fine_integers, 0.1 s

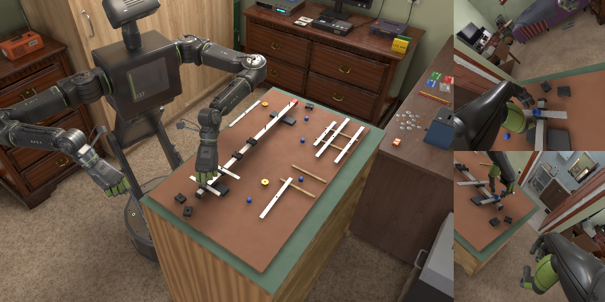R 403 -311 1012, 0 0 -100, 90 43 0, 15, tips 18 26 107, 17 68 107, 6 43 74, -10 40 66, -21 39 60. L 498 -36 964, 0 0 -100, -70 71 0, 21, tips 15 -29 124, 23 -65 126, 6 -65 125, -10 -41 64, -21 -39 59. Base. Camera 1237 -466 1926, -58 42 -70, 61 79 -3
40281,-31105,101155,-16779,-26486,-18,1492,1758,2573,10663,1742,6799,10748,620,4331,7401,-964,4031,6566,-2121,3894,5952,49804,-3600,96386,-11957,29034,-19,2145,1512,-2858,12446,2345,-6523,12556,571,-6483,12491,-980,-4065,6366,-2129,-3871,5927,0,0,0

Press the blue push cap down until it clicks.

40281,-31101,101149,-16779,-26489,-8,1523,1749,2544,10722,1740,6800,10743,622,4339,7368,-973,3999,6495,-2069,3941,5965,50104,-3916,96328,-11959,29033,-15,1129,1512,-3339,12446,2346,-5948,12556,631,-6006,12553,-983,-3985,6564,-2100,-3871,5956,-2,1,3
